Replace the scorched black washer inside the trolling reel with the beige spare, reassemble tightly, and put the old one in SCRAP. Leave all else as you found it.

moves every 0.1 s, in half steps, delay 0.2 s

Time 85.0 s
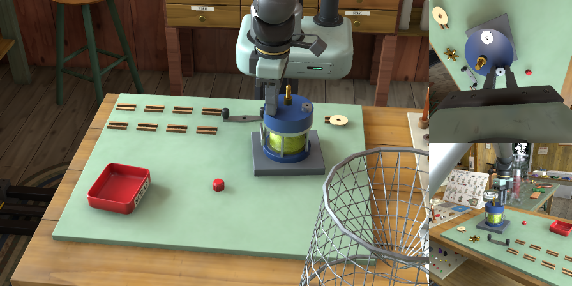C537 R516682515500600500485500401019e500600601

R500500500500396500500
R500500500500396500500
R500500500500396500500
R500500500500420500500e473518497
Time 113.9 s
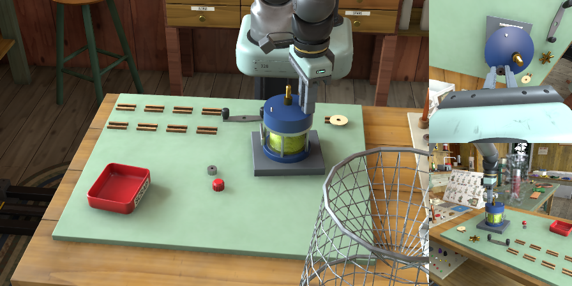C537 R534682515500600500468500595019e525594600

R500500500500396500500
R500500500500394500500
R500500500500394500500e470506497
R500500500500396500500
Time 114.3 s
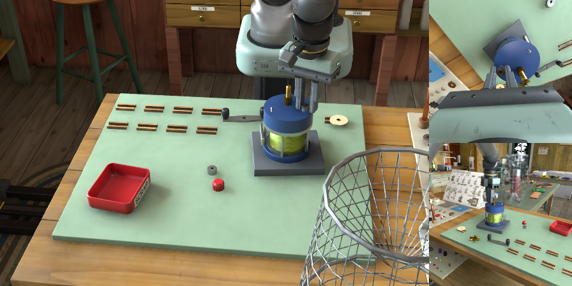C537 R534681515500600500410500543019e521595600

R500500500500396500500
R500500500500394500500
R500500500500396500500
R500500500500396500500
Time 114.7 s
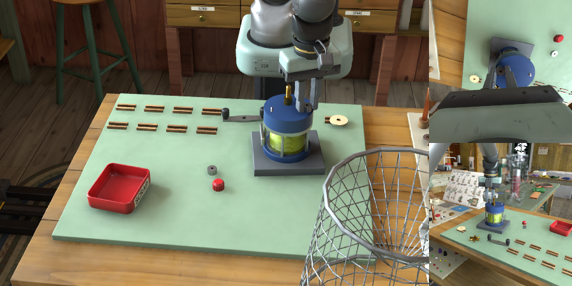C537 R534681515500600500406500465019e515596599

R500500500500394500500e468512497
R500500500500396500500
R500500500500396500500
R500500500500396500500
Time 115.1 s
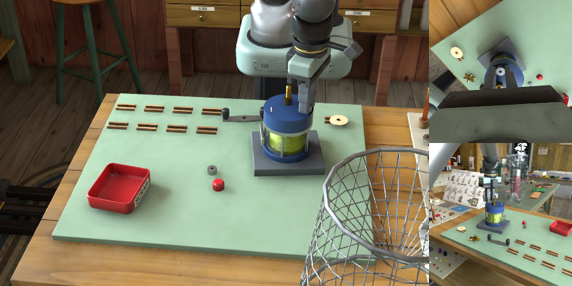C537 R534681515500600500460500408019e509598598

R500500500500394500500
R500500500500394500500
R500500500500396500500e465522493
R500500500500396500500
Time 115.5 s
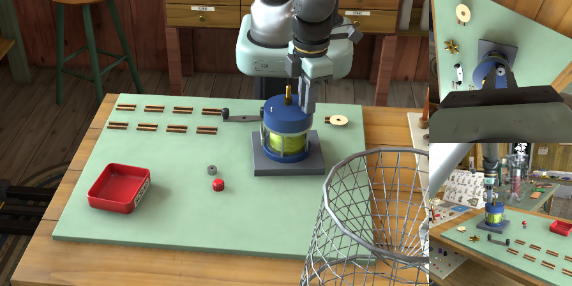C537 R534681515500600500538500408019e503601597

R500500500500396500500
R500500500500420500500
R500500500500462500500
R500500500500490500500
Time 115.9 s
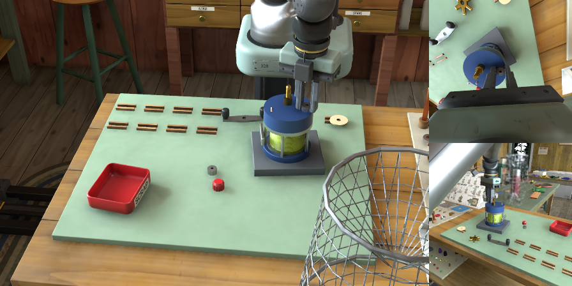C537 R534681515500600500593500463019e496606595

hold
hold
R500500500500500500510
R500500500500500500509
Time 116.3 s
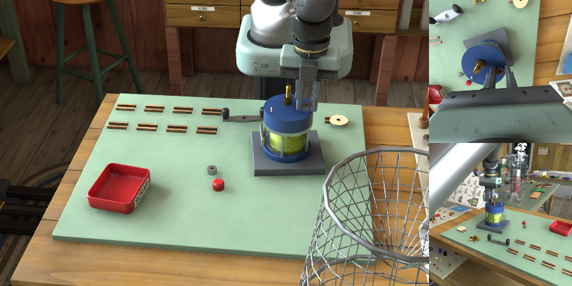C537 R534681515500600500598500479019e495607595

hold
hold
R500502500500526500500
R500502500500568500500
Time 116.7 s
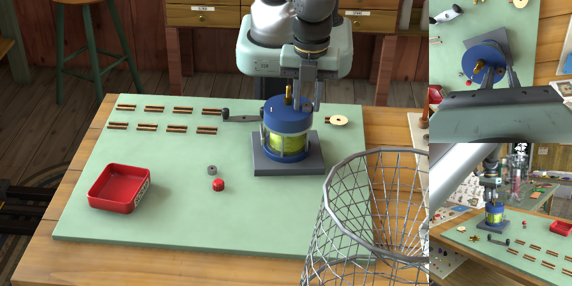C537 R534681515500600500598500479028e495607595

R500500500500598500500
R500498500500608500500
R500498500500608500500e526482508
R500500500500608500500
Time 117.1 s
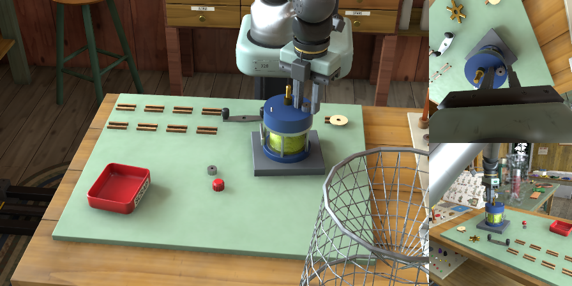C537 R534682515500600500572500431028e499604596

R498502501500608500500
R500500500500608500500
R500500500500608500500
R500500500500608500500
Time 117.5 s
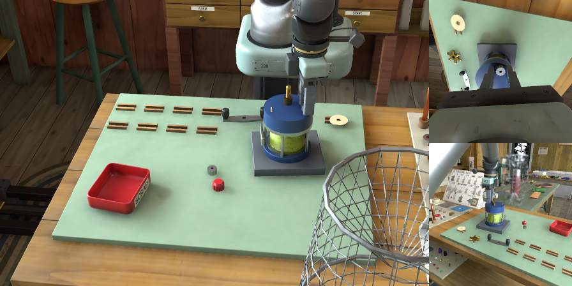C537 R534682515500600500488500401028e507599598

R500498500500608500500e524490505
R500498500500608500500
R500500500500608500500
R503500500500608500500
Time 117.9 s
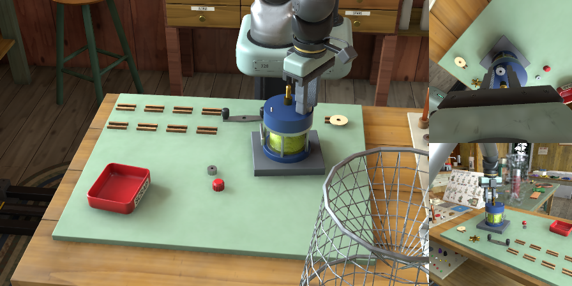C537 R534681515500600500425500433028e511597599

R500500500500608500500
R500500500500608500500
R500500500500608500500
R500500500500608500500
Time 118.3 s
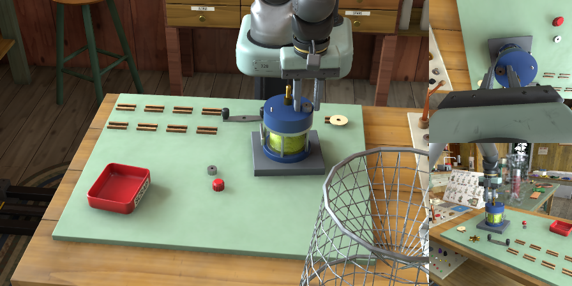C537 R534681515500600500400500510028e518595600

R500500500500608500500e518496501
R500500500500608500500
R499500498500608500500
R502500499500608500500
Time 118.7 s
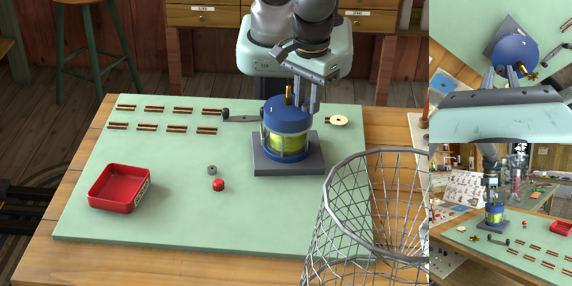C537 R533681515500600500448500586028e524594600

R500500500500608500500
R500500500500608500500
R500500500498608501500
R500500500498610501500
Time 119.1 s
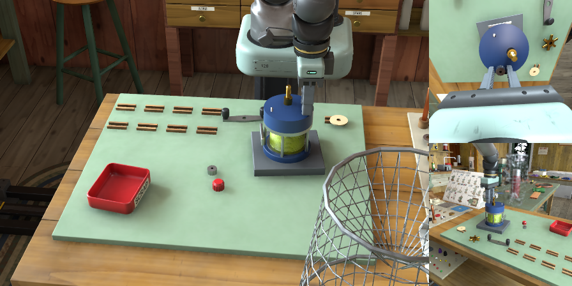C537 R534682515500600501518500598028e528594600

R500500500500584500500
R500500500500540500500
hold
hold
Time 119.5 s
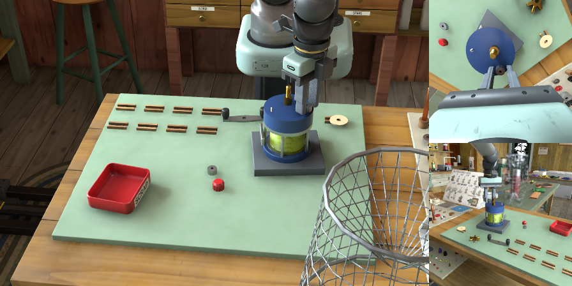C537 R534682515500600500576500565028e533594600

hold
R500500500500500500472
hold
hold
